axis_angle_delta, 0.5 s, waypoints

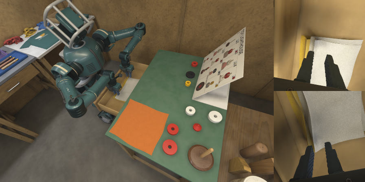R 299 -79 719, 0 0 -100, 100 -1 0, 22. L 296 125 718, 0 0 -100, 100 -1 0, 22. Base. Camera 805 -482 1506, -37 49 -79, 88 46 -13

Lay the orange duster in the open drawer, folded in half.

right position: 4.2 0.0 13.2; rotation: -0.97 0.24 0.07 0.1
left position: 4.3 0.0 13.1; rotation: 0.96 0.28 0.06 0.1
base: 0.0 0.0 0.0
